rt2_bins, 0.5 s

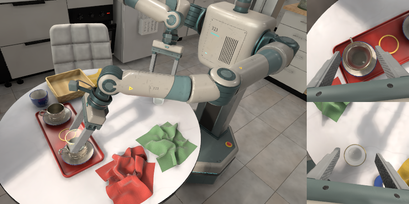R 442 -86 871, 26 13 -96, 42 -91 0, 86. L 889 -47 830, 45 -21 -87, -43 -90 0, 84. Camera 1058 428 1409, -58 -50 -64, -72 69 11

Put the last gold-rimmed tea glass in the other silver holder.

0 128 130 118 128 128 128 84 96 150 168 131 137 137 77
